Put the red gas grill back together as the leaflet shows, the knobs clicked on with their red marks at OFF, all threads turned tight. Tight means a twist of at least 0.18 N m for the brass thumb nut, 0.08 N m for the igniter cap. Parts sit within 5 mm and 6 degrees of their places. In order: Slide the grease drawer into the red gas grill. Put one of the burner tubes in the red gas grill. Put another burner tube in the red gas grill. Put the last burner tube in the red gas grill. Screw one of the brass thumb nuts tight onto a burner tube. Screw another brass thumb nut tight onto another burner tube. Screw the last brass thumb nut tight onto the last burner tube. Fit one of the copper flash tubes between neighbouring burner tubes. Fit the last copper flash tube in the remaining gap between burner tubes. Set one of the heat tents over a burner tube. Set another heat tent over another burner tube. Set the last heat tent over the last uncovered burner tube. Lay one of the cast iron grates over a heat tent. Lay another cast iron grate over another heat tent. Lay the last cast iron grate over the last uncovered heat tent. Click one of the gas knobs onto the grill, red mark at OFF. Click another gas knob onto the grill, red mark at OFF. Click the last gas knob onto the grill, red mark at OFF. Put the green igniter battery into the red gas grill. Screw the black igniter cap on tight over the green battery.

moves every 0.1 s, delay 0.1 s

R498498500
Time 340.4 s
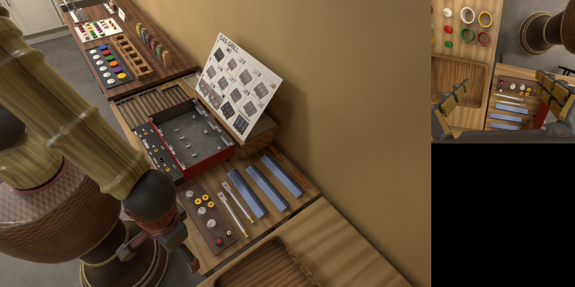C552 R474658292499600500428499570132e407517327

B501503500
B505511500
B510522500
B515534500
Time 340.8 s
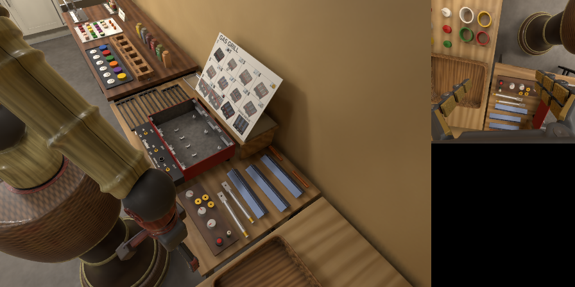C552 R473659294499600501429499570132e406517329

B519544500
B522553500
B525560500
B527564500
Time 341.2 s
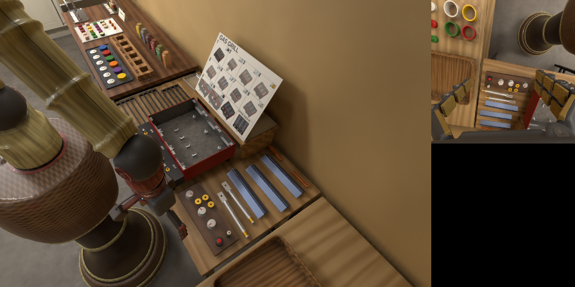C552 R465658313499600500428499570132e398516346

B528566500
B528565500
B527563500
B525558500
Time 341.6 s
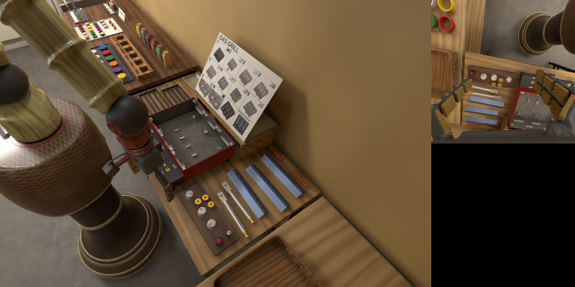C552 R454658339499600500429499570132e389517371

B522552500
B518543500
B514532500
B509521500
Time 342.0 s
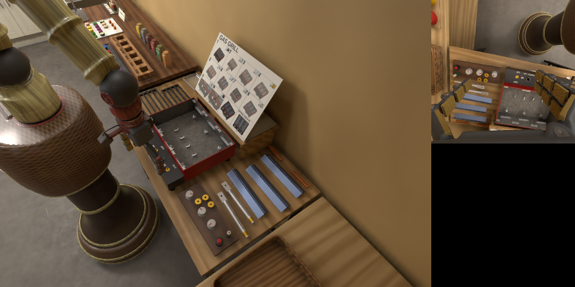C552 R446658359499600500429499570132e380517392

hold
hold
hold
hold
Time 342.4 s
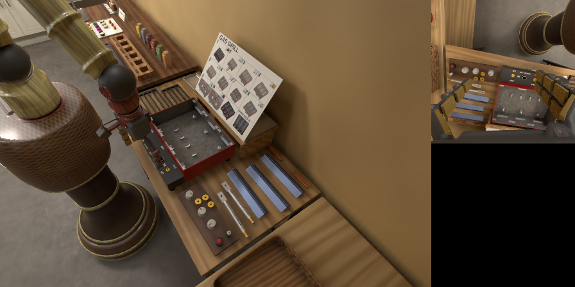C552 R444658362499600500429499570132e378517397

hold
hold
hold
hold
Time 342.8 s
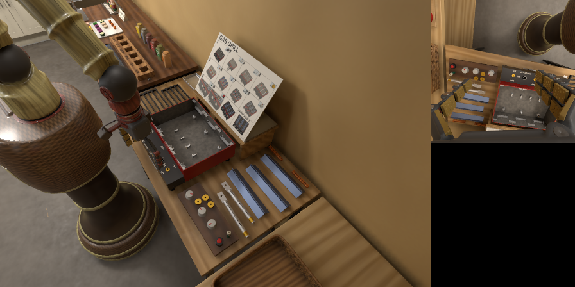C552 R444658362499600500429499570132e377517398

hold
R499492501500499500500
R498487506500497500500
R497489518500495500500
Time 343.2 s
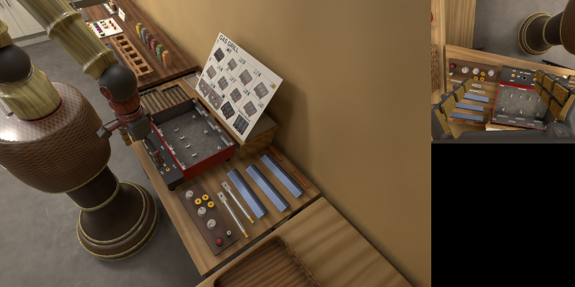C552 R445657362499600500428499569132e377517398

R495499533500492500486
R495507551500488500500
R495512564500484500500
R495516572500481500500
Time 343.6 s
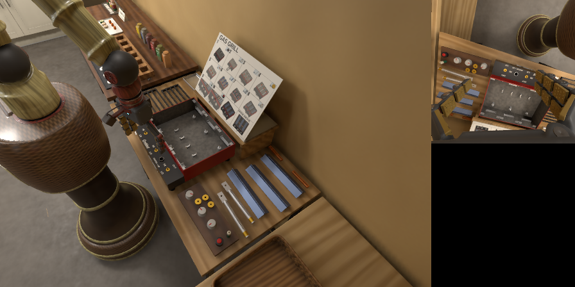C552 R443657377499600500419499559132e375514404

R496517575501479499500
R497518575502477499500
R498518575502475500500
R500518575502475500500
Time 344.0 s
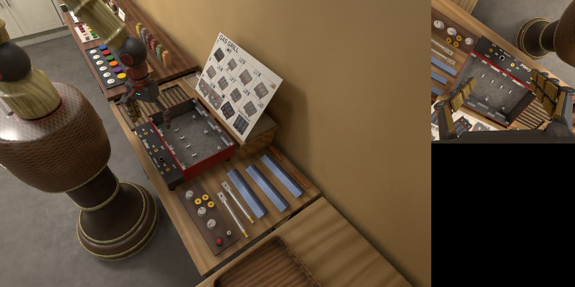C552 R442665407500600499406500533118e375514415

R503518575501474500500
R506517575502474499500
R508518575502474500500
R511516575502475500500
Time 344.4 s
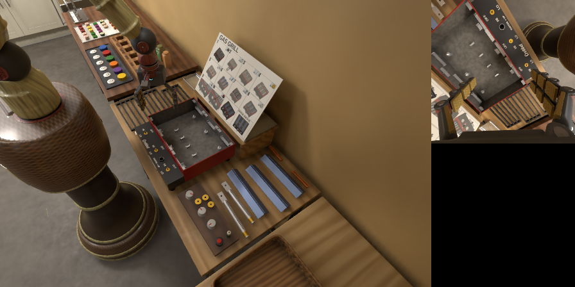C552 R443672436500600499400500498118e381518427

R514516574502476500500
R518516574502477499500
R520516573502478499500
R522516573502480499500
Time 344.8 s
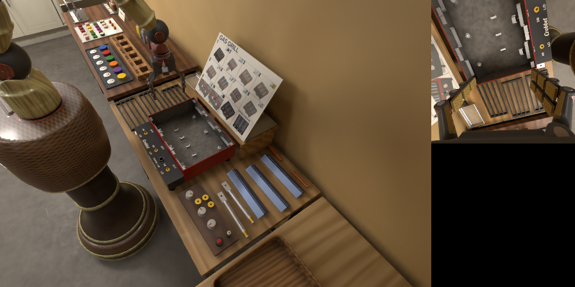C552 R449680466499600498406499466118e390525442

R523517572502483499500
R523519571501488500500
R524520571501492499500
R525522570502496499500
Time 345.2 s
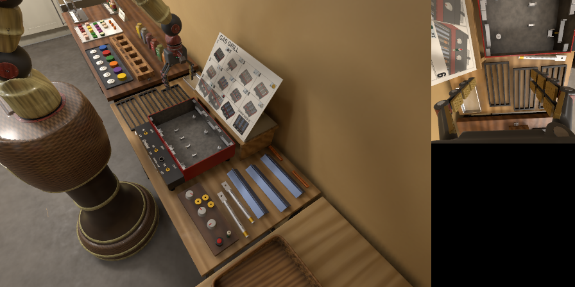C552 R458687494499600498415498447118e398536458

R525524569
R525526568
R525529567
R525535564
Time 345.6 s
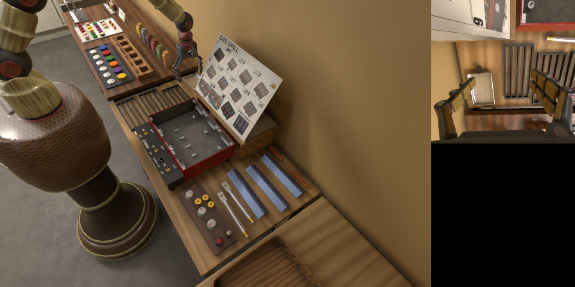C552 R468698522499600499416499445118e406553475

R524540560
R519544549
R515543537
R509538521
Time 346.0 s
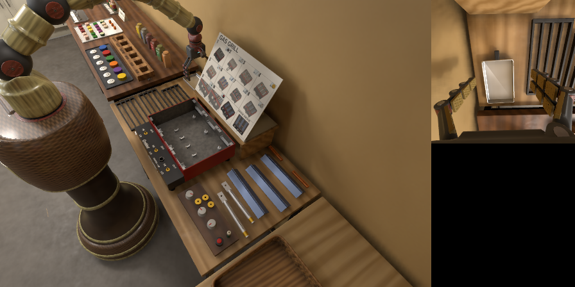C552 R476714544499600499416498445118e412578489

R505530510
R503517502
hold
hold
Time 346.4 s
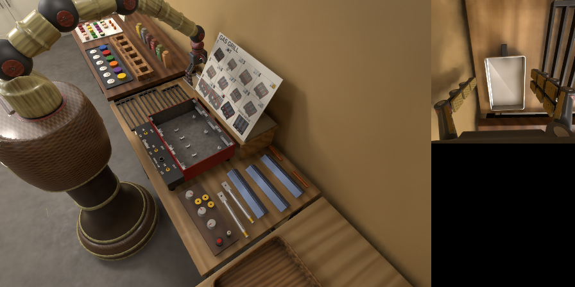C552 R478725549500600499416499445118e414592493

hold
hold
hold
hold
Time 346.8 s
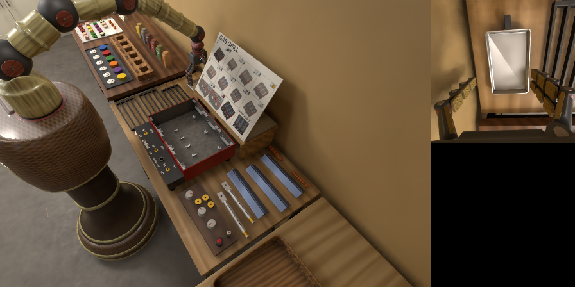C552 R478725549500600500416500445118e414592493

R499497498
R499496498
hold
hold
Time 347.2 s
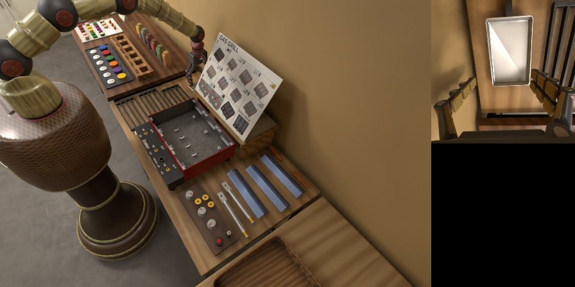C552 R478725549500600500416500445118e414592493

hold
R501500492
R502502483
R504505472
R505507468500499500500
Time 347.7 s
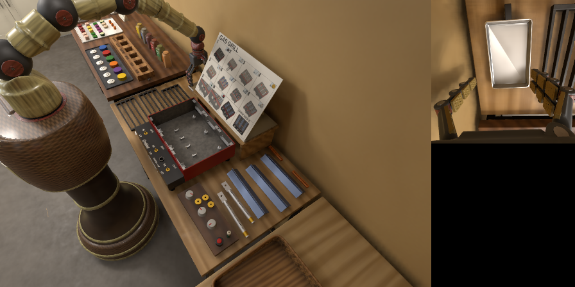C552 R479725546500600500416500445118e414591491

R504509473
R502510483500499500500
R500512493
R499514498
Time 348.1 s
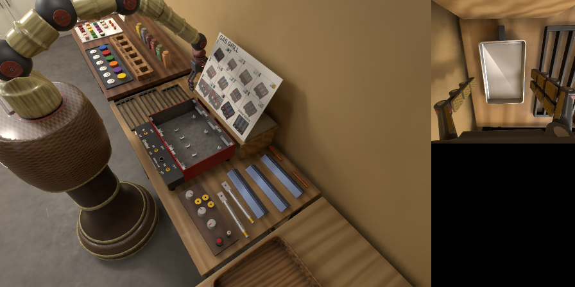C552 R481729536500600501417500444118e417590487

R499512500
R499509499
R498505499
R499502499500500500470
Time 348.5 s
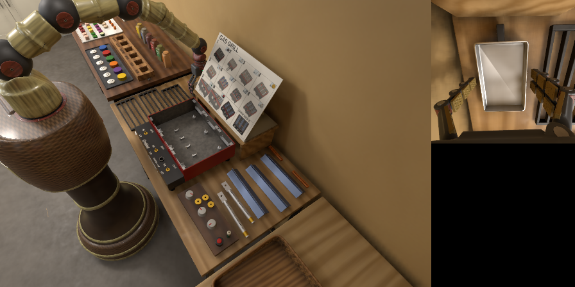C552 R481735536500600500417500444118e418595487

hold
hold
hold
hold
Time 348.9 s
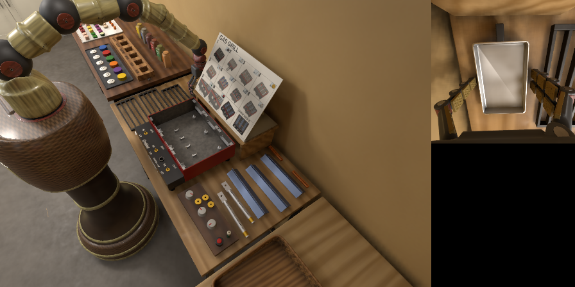C552 R481736536500600500417500444117e418596487

hold
hold
hold
hold
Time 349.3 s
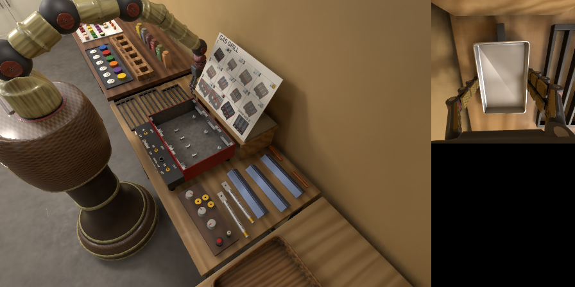C552 R481736536500600500417500444100e418596487

hold
hold
hold
hold
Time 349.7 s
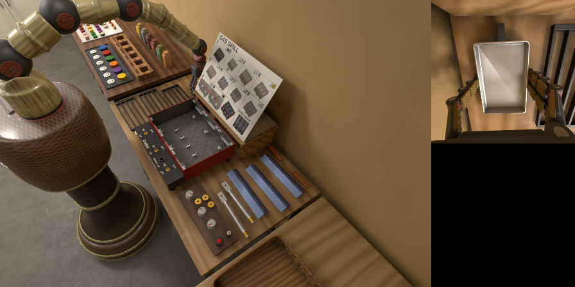C552 R481736536500600500417500444099e418596487

hold
hold
R498498499
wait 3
R497490500500502500500
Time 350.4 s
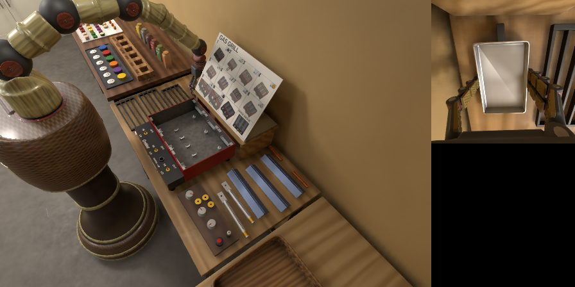C552 R480736536500600500417500444099e418596487

R494479500500504500500
R487466501500506500500
R476459498500508500500
R465453489500512500500
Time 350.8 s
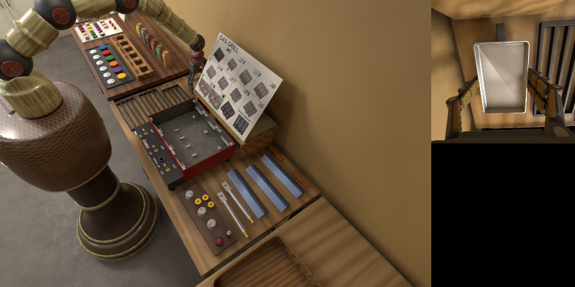C552 R477728536500600500414500450099e416589487

R456452478500515501500
R453457466500517501500
R453464457499519501500
R455472449499520502500
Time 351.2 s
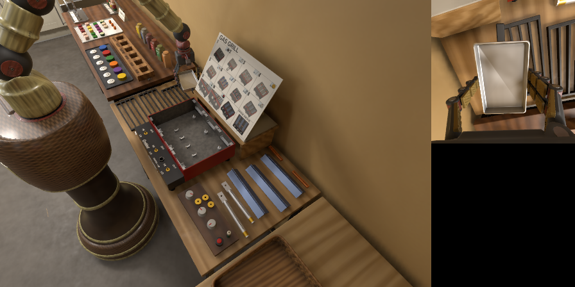C552 R460710527501600501405502469099e407564482

R458478445499521502500
R460483441499522502500
R461486440499522501500
R462488438500522501500
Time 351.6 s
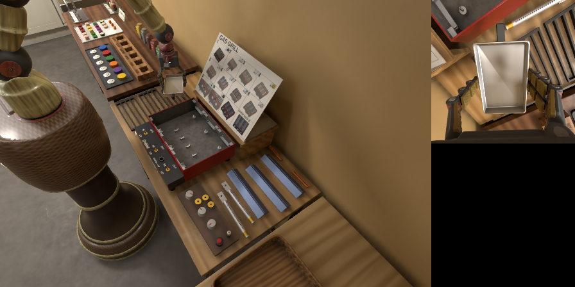C552 R444702505501600501400501498099e398546471

R463489437500523501500
R465490436499523501500
R467491436499523501500
R468492435499523501500
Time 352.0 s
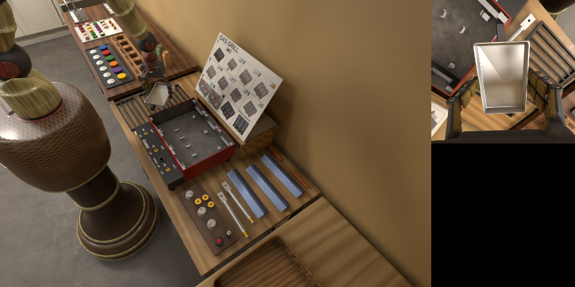C552 R430698480501600501404500528099e391535458

R469492434499522501500
R471492433499522501500
R471492432499521501500
R473493432499521501500
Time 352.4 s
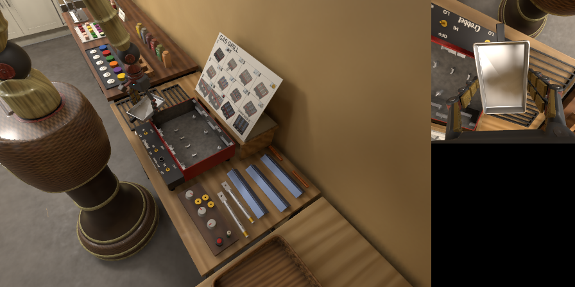C552 R418695454500600501417499556099e386528443

R474494431498520501500
R477495430498518500500
R479498429498517500500
R483504428499515500500
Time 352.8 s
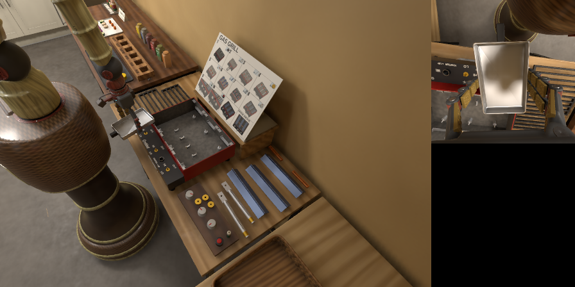C552 R409694427500600501435499576099e381524427

R488512430499513501500
R495525438498508501500
R501536449
R503544466
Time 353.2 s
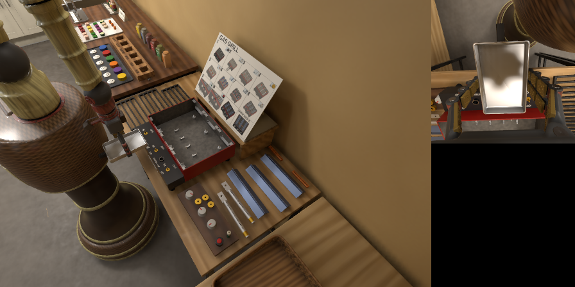C552 R405701402500600501447499585099e383527409

R504547480
R501549492
R499549498500500499500
R499542500
